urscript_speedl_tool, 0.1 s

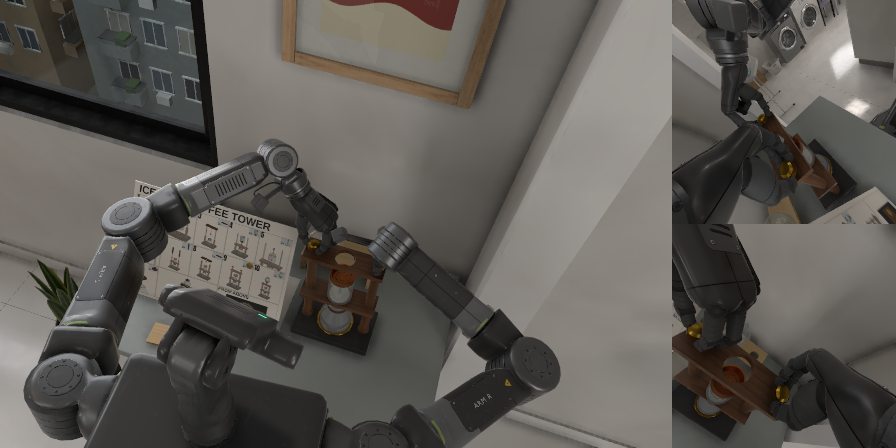R 182 992 728, -1 100 0, 24 0 97, 20, tips 15 29 124, 24 63 125, 6 64 126, -9 40 58, -21 39 53. L 40 991 773, 0 100 0, -90 0 44, 19, tips 15 -29 125, 24 -63 126, 6 -63 125, -10 -41 58, -21 -40 53. Base. Camera 2037, 7 76 64, 100 -9 0

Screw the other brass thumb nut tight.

speedl(in_tool([-0.007, -0.008, -0.002, 0.06, -0.04, -0.25]), a=5) # right
rq_move(200) # right
set_thumb([0.000, 0.000, 0.000]) # right
set_index([0.011, 0.008, -0.001]) # right
set_middle([0.000, 0.010, 0.010]) # right
set_ring([0.000, 0.000, 0.000]) # right
set_little([0.000, 0.000, 0.000]) # right
speedl(in_tool([-0.001, 0.004, 0.009, 0.00, -0.07, -0.23]), a=5) # left
rq_move(200) # left
set_thumb([0.000, 0.000, 0.000]) # left
set_index([0.000, 0.000, 0.000]) # left
set_middle([0.000, 0.000, 0.000]) # left
set_ring([0.000, 0.000, 0.000]) # left
set_little([0.000, 0.000, 0.000]) # left
set_base([0.000, 0.000, 0.00])
